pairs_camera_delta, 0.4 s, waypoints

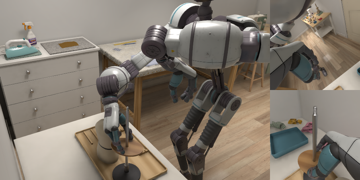R -37 214 966, 44 85 27, -34 44 -83, 46, tips 21 12 154, 21 102 155, 9 55 79. L 173 28 910, -4 87 49, -91 17 -38, 22, tips 21 -37 153, 33 -79 154, 9 -79 155. Camera 833, 3 -88 -48

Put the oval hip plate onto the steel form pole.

R: position x=-1 y=+19 z=+10 rotation rx=+0.0 ry=+0.0 rz=+0.2 grip=-15 thumb thumb_x=+2 thumb_y=+34 thumb_z=-5 index index_x=+4 index_y=-34 index_z=-6 middle middle_x=+0 middle_y=+0 middle_z=+0 | L: position x=+0 y=+0 z=+0 grip=-1 thumb thumb_x=+0 thumb_y=+0 thumb_z=+0 index index_x=+0 index_y=+1 index_z=+0 middle middle_x=+0 middle_y=-1 middle_z=+0
